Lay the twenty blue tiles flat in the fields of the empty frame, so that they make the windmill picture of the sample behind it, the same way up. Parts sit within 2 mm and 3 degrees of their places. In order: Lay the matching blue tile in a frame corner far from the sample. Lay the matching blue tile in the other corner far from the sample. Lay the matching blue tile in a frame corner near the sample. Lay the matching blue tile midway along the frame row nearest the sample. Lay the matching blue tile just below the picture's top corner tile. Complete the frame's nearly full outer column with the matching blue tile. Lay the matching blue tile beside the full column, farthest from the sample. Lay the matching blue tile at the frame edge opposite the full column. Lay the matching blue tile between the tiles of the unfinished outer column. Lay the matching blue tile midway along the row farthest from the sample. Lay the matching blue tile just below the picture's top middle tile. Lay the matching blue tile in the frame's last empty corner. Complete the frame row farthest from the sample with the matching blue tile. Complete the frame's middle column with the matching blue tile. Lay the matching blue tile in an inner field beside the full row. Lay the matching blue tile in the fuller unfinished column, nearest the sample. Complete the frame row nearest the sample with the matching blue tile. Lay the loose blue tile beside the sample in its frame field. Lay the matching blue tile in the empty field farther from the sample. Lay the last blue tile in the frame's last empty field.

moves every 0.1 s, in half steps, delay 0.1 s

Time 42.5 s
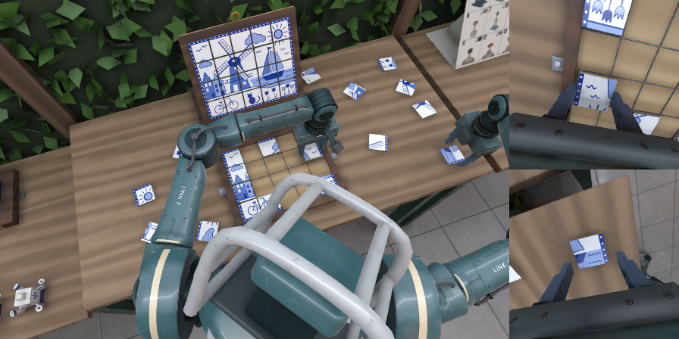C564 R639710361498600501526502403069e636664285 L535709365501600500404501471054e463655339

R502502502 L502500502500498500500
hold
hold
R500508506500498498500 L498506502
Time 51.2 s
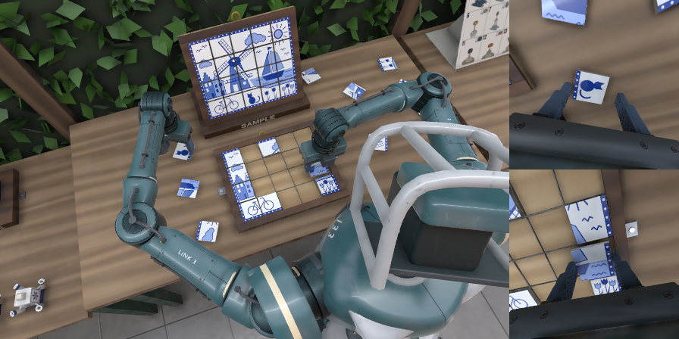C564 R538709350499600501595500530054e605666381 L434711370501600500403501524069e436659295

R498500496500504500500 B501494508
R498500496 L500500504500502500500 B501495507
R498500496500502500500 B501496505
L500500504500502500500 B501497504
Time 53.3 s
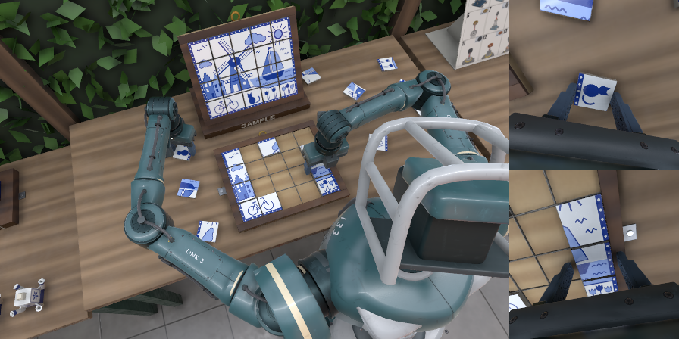C564 R540713351499600500595501532069e607669385 L436716370501600500403501523054e439661295

R502490500 L500486500500500500492
R502478500 L502470500
R508470506500504500500 L508458496500502500500
R522468514500512500500 L520456490500508500500
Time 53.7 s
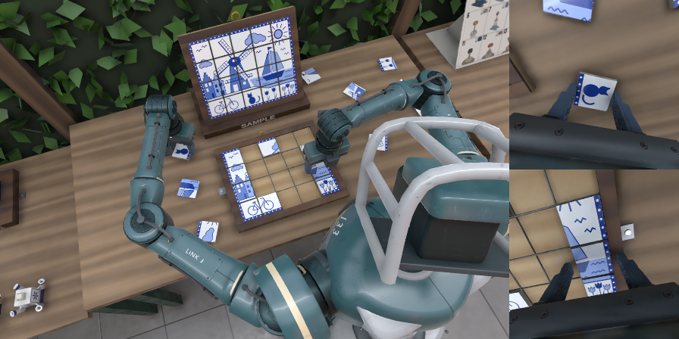C564 R540711351499600500595501532069e607668385 L436713370501600500403501523054e439660295

R552474531500526500500 L546464476500518500500
R582482549500540500500 L574474463500526500500
R607492565500550500500 L596486453500534500500e484492466
R623498573500556500500 L609496447500540500500e488492474
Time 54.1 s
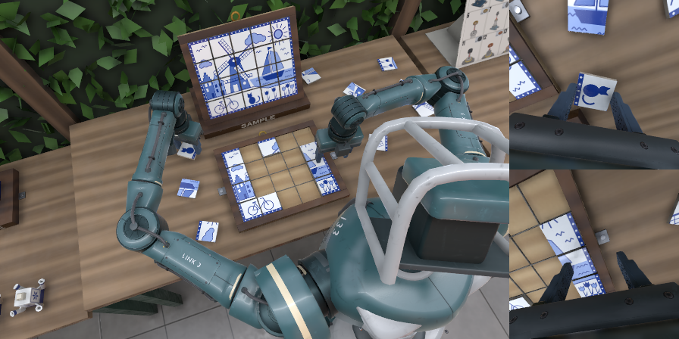C564 R550705357499600500599501515069e619665384 L445706366500600500406500534054e437658291

R629500577500560500500 L615502443498542500500
R629500577500562498500 L615502443498542500500
R629500577500562498500 L615500443498542498500
R629502577500560498500 L615502443500544498500
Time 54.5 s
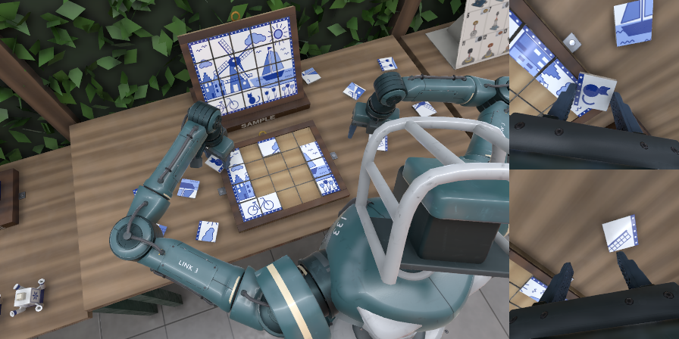C564 R576705373498600500596502473069e650664372 L469705354500600500420499560054e435657287

R627502577500560500500 L615502443500544498500e514494526
R627504577500560500500 L615504445498542500500
R627508577500560500500 L613508445498542500500
R623514575500560498500 L611512445500540498500
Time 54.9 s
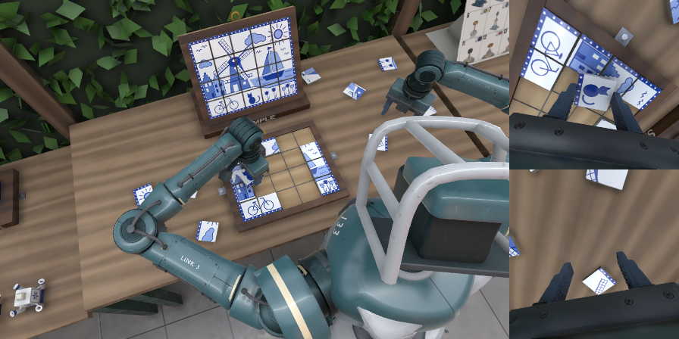C564 R602705389498600500575502434069e669662355 L492705342500600500442500581054e437656292

R605518565500552498500 L598512453500534498500
R585520551500542498500 L580512463500528498500
R556516535500526500500 L552512475498520500500
R530512520502514500500 L528508486500512500500
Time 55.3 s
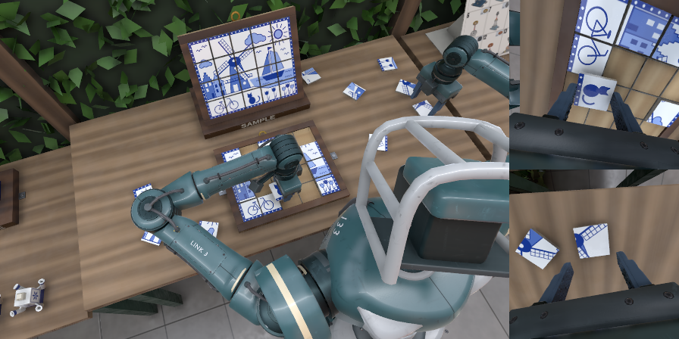C564 R625709403499600500545501411069e675660346 L513708332500600500464500593054e444657302

R512506508 L510504494
hold
hold
hold
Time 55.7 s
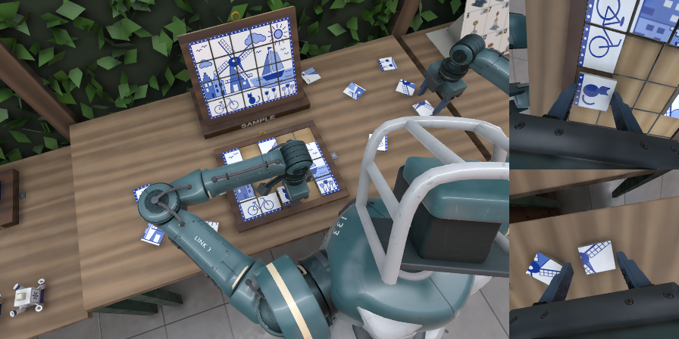C564 R629711406499600501540501408069e675660345 L517709330500600500469500595054e446658305

hold
hold
R496500500
hold
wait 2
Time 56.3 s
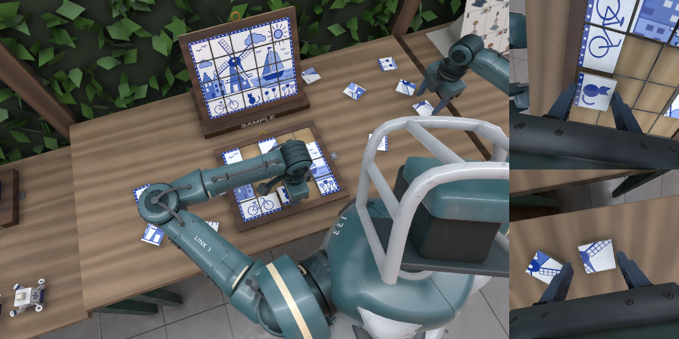C564 R629711406499600501540501408069e675660346 L516709331500600500469500595054e446658305

R500508494 L502504498498500500500
R498516490 L502510494e500500500
R498520492498498498500 L500514494498500500500e498502498
R498520496 L500514496498500500500e496506498
R500516498 L500510498e500504500
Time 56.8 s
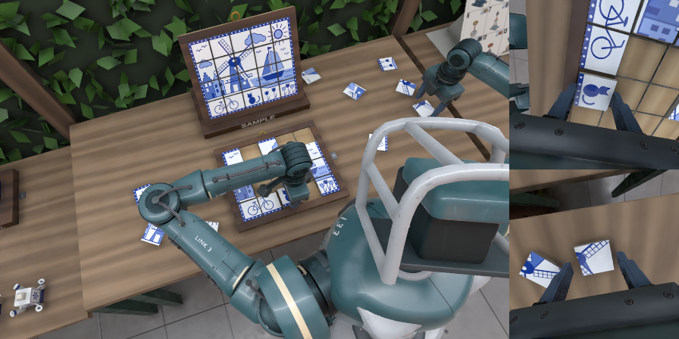C564 R628713404499600501540501408069e676661345 L517711330500600499469501595054e446658305

R500514500 L502508498
R500508500
R500504500500500500479 L500502498500500500515
hold
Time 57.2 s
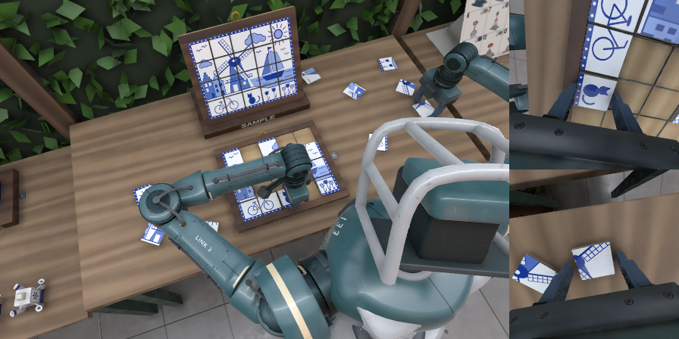C564 R628716404500600500541500409069e675661345 L517712329500600499469501595054e446659305

hold
hold
R500498500
R500484500500500500492 L500490500
